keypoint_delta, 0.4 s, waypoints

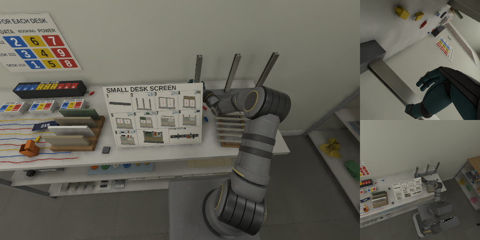R 94 550 658, 9 0 100, -100 0 9, 41, tips 13 13 105, 18 67 105, 3 66 105. Base. Camera 694, 0 81 59, 100 0 0

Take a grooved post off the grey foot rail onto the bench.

R503499526504501500495501501t500500500i500500500m500501500 B500500500
